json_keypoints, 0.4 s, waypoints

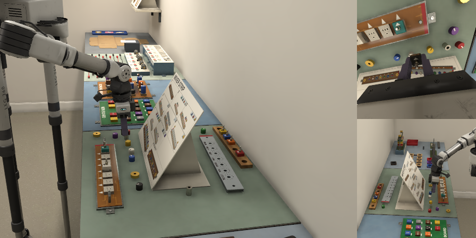R 547 -31 86, 6 4 -100, -49 87 1, 26. Base. Camera 1088 -1189 670, -26 89 -39, 95 30 4
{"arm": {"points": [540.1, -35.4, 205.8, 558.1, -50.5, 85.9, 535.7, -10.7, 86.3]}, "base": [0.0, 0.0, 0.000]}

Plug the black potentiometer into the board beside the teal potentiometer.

{"arm": {"points": [508.0, -118.4, 194.1, 520.3, -122.8, 74.4, 510.4, -105.5, 74.4]}, "base": [-0.1, 0.3, 0.000]}
